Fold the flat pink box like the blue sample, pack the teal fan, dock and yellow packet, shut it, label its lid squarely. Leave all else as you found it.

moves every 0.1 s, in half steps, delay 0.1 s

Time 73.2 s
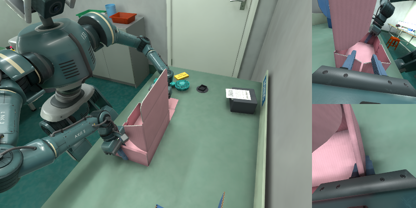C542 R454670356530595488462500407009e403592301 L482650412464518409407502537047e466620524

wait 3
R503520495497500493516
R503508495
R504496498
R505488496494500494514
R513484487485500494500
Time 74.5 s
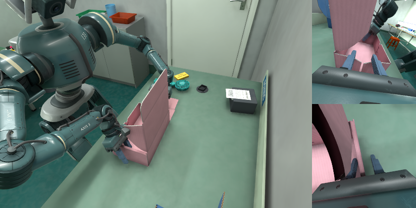C542 R457665351534589468463482409040e410590305 L481650412463518409407501538047e466620524

R505500496483498501500
R501502498495500501500
hold
hold
R501510498
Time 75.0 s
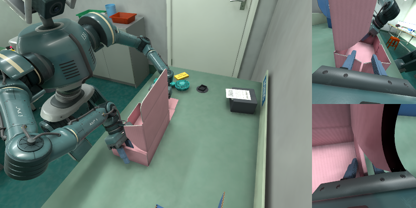C542 R459665350534584457464469412040e416590309 L481650412463518409407501538047e466620524

R502518497
R500522496
R500522496
R499528495
R499532495
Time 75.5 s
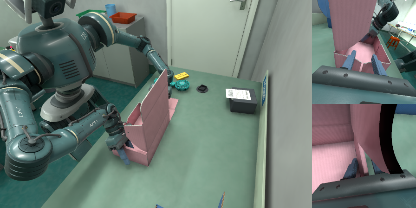C542 R459666350534584457464470412040e416592309 L482650412463518409407502538047e466620524

R499532495
hold
R501526494
hold
hold
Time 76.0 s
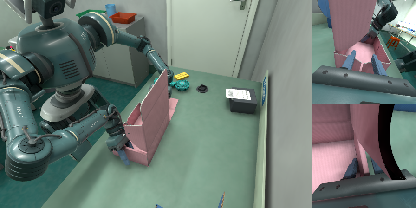C542 R459668350532585458465470411040e416592309 L482650412463518409407502537047e466620524

R501506498502500497494
R500490504509502496484e488488488
R492490509519502495500e474490482
R484498511527504497484e458494473
R478512517535502500500e447502471
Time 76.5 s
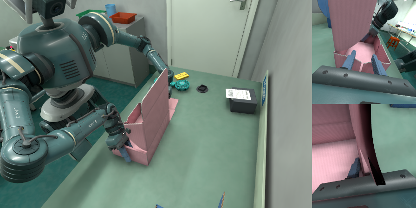C542 R458666352532588466464478409025e413591307 L482650412463518409407501538047e466620524

R477518519536502503491
R483520513521500503493
R489518507508500502495
R492518505502498504495
R492520505502498504495
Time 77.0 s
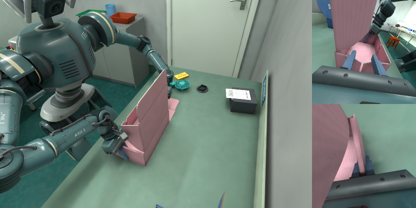C542 R455668355533593486461500408010e403591301 L481650412463518409407501538046e466619524

hold
R492522505501496503500
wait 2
L499510502
R492520505 L500498504509500501500
L506478517514500499500
